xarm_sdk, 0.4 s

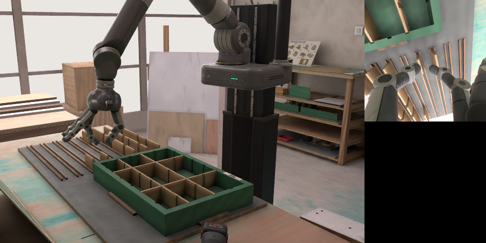R 609 -139 124, 9 -5 -99, 87 -48 10, 17, tips 0 -22 176, 30 120 161, 0 19 177, -30 120 161. Base. Camera 1335 906 502, -71 -66 -25, -68 73 0
arm.set_servo_cartesian([609.2, -139.1, 124.4, 174.0, -0.1, 61.3])
arm.set_gripper_position(96)
arm.move_thumb(0.0, -21.9, 175.6)
arm.move_index(30.3, 120.4, 160.9)
arm.move_middle(0.0, 18.6, 177.5)
arm.move_ring(-30.3, 120.2, 161.0)
base.move(0.0, 0.0, 0.0)

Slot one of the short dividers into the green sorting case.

arm.set_servo_cartesian([626.2, -170.2, 124.4, 173.8, -0.2, 71.8])
arm.set_gripper_position(98)
arm.move_thumb(0.0, -21.5, 175.4)
arm.move_index(30.3, 125.5, 156.8)
arm.move_middle(0.0, 19.6, 177.7)
arm.move_ring(-30.3, 124.7, 156.6)
